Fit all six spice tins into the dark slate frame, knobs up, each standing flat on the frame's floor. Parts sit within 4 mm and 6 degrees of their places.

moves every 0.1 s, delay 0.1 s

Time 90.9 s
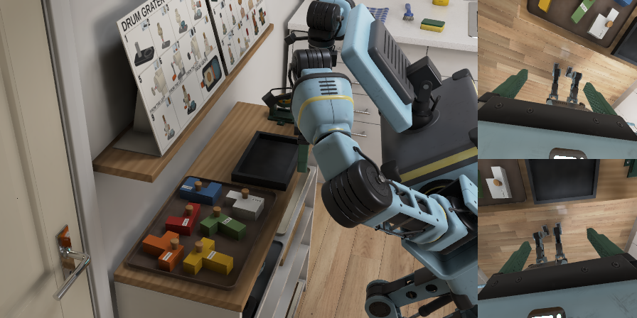C532 R556679626499600500517500599110e593655687 L540675539500600500517500598110e555651470

hold
B500499500
B500495500
B500491500
B501486500
B501481500
B501477500
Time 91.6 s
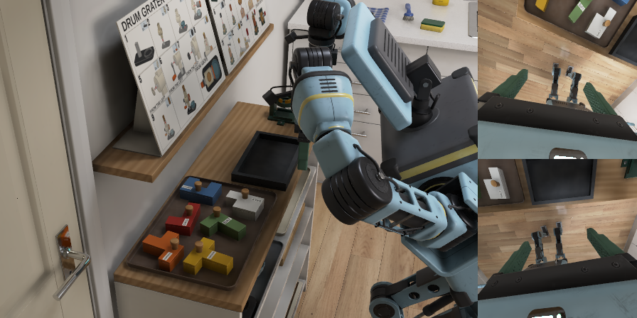C532 R557679630499600501517499599110e594655693 L541675543500600500517500598110e556651475

B501474500
B501471500
B501469500
B501466500
B501465500
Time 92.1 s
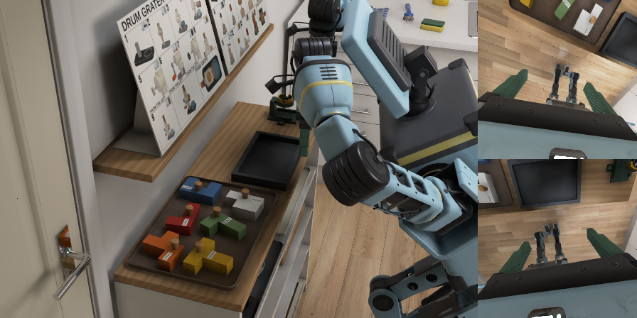C532 R559679646499600501517500599110e596655709 L543675559500600500517500598110e558651492

B501464500
B501463500
B501463500
B501464500
B502465500
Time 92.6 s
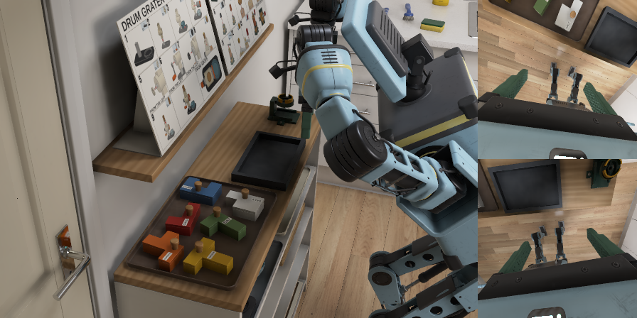C532 R562679666499600500517500599110e599655729 L546675579500600500517500598110e561651512

B502467500
B501470500
B501473500
B501476501
B500479501
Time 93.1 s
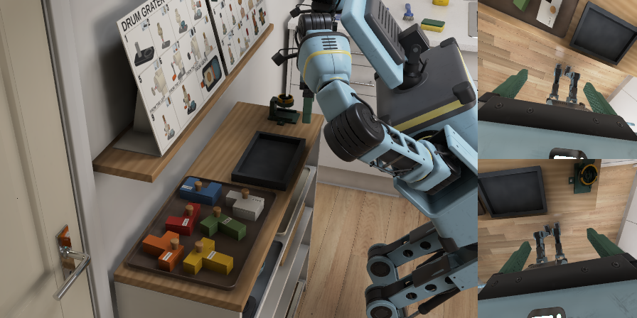C532 R564679683499600500517500599110e601655745 L548675596500600500517500598110e563651528

B500484500
B500488499
B501493500
hold
hold
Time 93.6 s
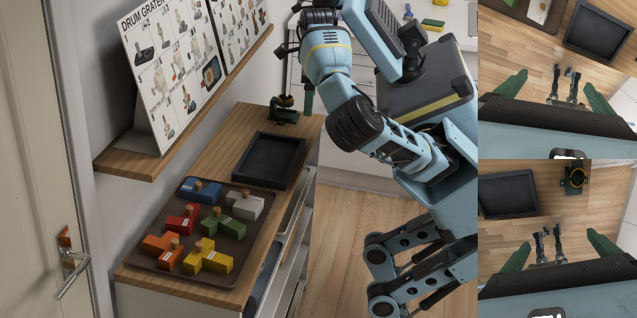C532 R565679690499600500517500599110e601655751 L549675603500600500517500599110e564651533

hold
hold
hold
hold
hold
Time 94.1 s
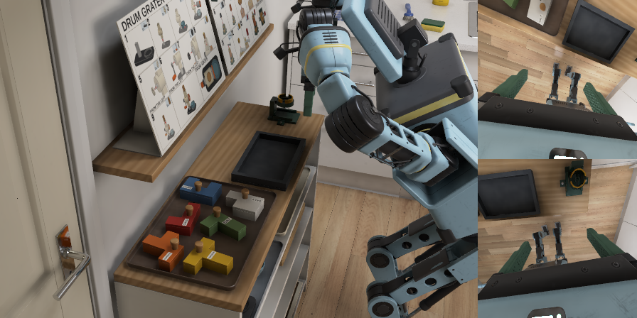C532 R565679689499600500517500599110e601655751 L549675602500600500517500599110e564651533

hold
R503502507 L494504494500501500460
R506505515 L487508486500503501460
R509508523 L478515477500505502460
R512510529 L472522470501508502460
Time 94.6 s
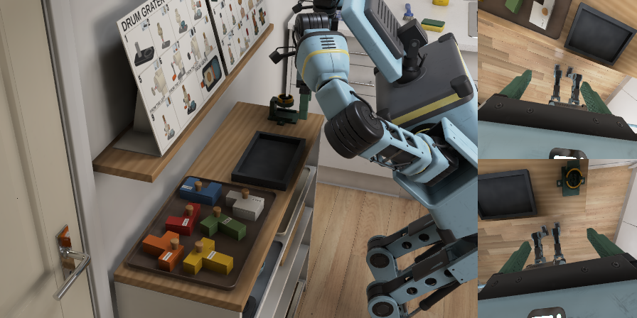C532 R567681695499600500517500599110e605658755 L543678596498600500521500598081e564656529

R514512534e525517524 L467527465501511503460
R515513538e529518524 L464528462501513504469
R516513540e530521523 L463528460501514505500
R516513539e530523521 L462528460501514505500
R514511536e528519516 L461528460502514504500
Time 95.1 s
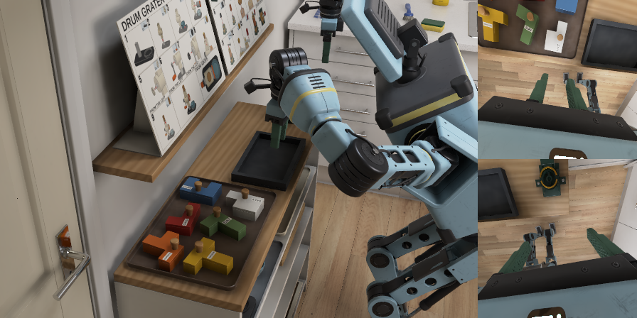C532 R575688716499600500517500599110e620669768 L524693576492600504544500590036e566671514

R512510531e528513512 L461528460502514504500
R509508523e524507508 L462528461502514504500
R506505515e517504505 L463528461502514504500
R503502508 L463529461502514504500
L463530462503514504500
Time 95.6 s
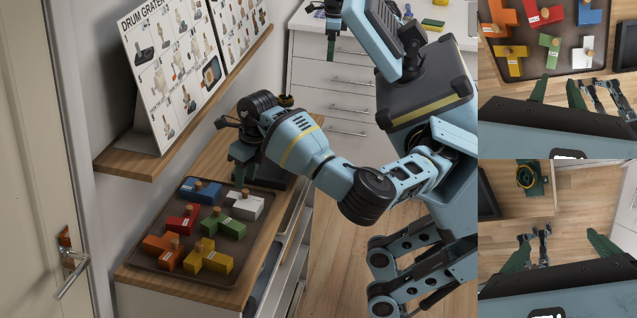C532 R580692727499600501517500599110e631674772 L503709554488599511566499575036e570682507

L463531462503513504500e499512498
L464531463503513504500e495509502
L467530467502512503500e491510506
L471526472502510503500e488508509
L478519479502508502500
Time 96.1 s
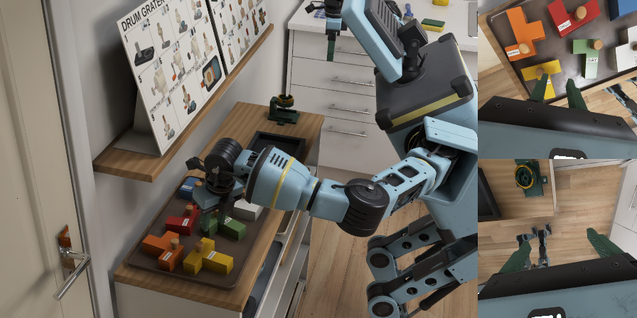C532 R579692727499600501517499599110e631674772 L485726534487597520582500557036e567688509

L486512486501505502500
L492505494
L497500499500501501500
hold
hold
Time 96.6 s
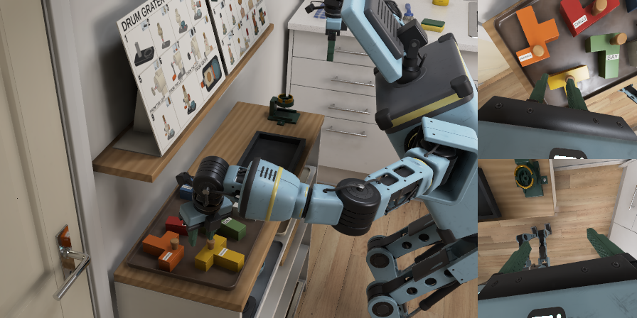C532 R579692727499600501517499599110e631674772 L481729531486597522585500553036e565689511

hold
L508499504
L516500507
L516506508
L510514509
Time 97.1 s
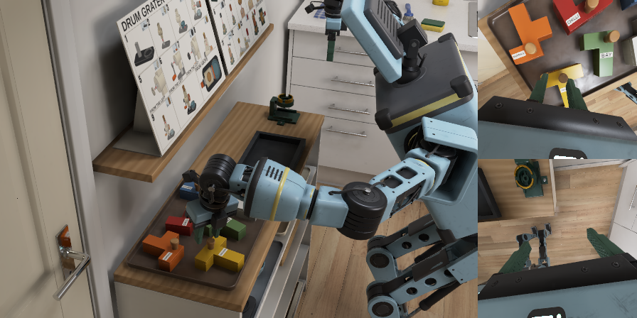C532 R580692727499600501517499599110e631674772 L486730533485597521585501553036e569690507

L504518508501500499500
L500518505
L499511502
hold
hold
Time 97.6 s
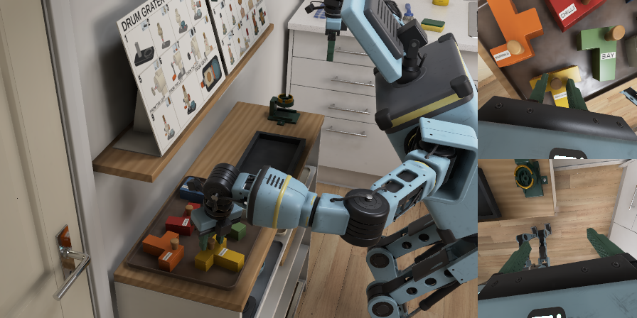C532 R579692727499600501517499599110e631674772 L487736535486597522585500553036e569693506

L500500500500500500464
hold
hold
hold
L500498500
L500490500
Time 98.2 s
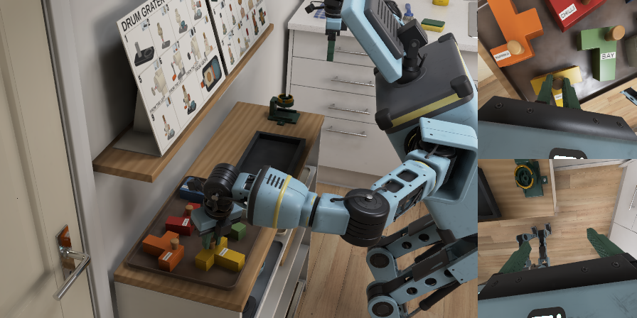C532 R579692727499600501517499599110e631674772 L487736535486597522585500553020e569693506

L500478501
Re500500500 L501465506e497485504
L503458515
L509468535500499500500
L514485552500498500500
